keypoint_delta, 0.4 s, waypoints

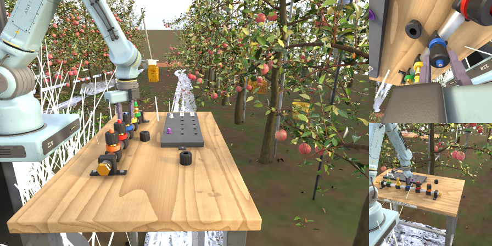R -188 212 772, 0 100 0, -68 0 -73, 32. Camera 1155, 0 30 95, 100 0 0

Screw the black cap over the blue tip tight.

R505500486508500457494500543
